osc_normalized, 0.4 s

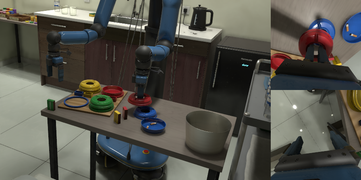R 540 -214 67, 0 0 -100, 0 100 0, 94. L 415 314 82, 0 0 -100, 83 56 0, 17. Base. Camera 1424 1099 653, -72 -58 -38, -65 76 7

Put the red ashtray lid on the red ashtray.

[0.000, 0.000, 0.000, 0.000, 0.000, 0.000, -1.00, -0.155, -0.543, 0.001, 0.000, 0.000, 0.000, 0.54, 0.000, 0.000, 0.000]
